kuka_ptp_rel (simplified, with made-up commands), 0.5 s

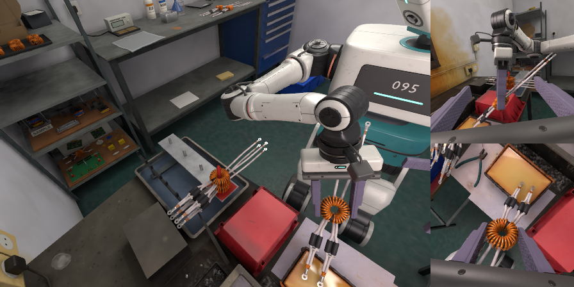R joints 80 24 -61 103 -94 99 52, 443 -24 149, 8 28 -96, 41 -88 -22, 60. L joints 11 27 9 135 -83 70 -29, 387 82 250, 32 -95 -7, -95 -32 1, 128. Torso joints 201. Camera 759 -81 616, -52 -47 -71, -60 80 -9

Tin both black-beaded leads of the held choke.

R: PTP_REL {A1 10.48, A2 0.28, A3 -2.86, A4 -14.33, A5 6.83, A6 1.21, A7 -10.25}
R: GRIP(50.3)
L: PTP_REL {A1 -0.49, A2 -0.21, A3 0.01, A4 0.00, A5 -0.09, A6 0.01, A7 -0.52}
SET_torso({t1 2.7})
